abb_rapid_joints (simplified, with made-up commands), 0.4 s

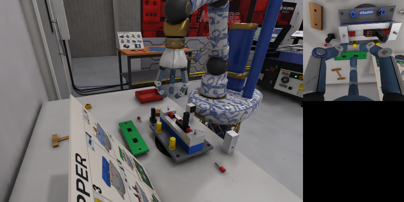R joints -4 18 7 92 -2 70 -29, 509 75 180, 1 1 -100, 77 64 1, 31, tips 0 -24 146, 20 12 147, -20 12 147. Torso joints 487. Base. Camera 899 411 394, -60 -67 -44, -75 66 2
MoveAbsJ [-3.5,17.8,7.2,92.2,-1.9,69.7,-28.6], v10, fine, tool0;
g_MoveTo 31.0;
Set_thumb [0.0,-23.6,146.5];
Set_index [20.3,11.7,146.5];
Set_middle [-20.4,11.8,146.7];
Set_torso [487.1];
Set_base [0.0,0.0,0.0];

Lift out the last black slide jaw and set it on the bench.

MoveAbsJ [-11.2,21.2,6.2,86.7,-2.3,71.9,-4.8], v150, fine, tool0;
Set_thumb [0.0,-23.6,146.4];
Set_index [20.4,11.8,146.5];
Set_middle [-20.4,11.9,146.7];
Set_base [0.1,0.0,0.0];
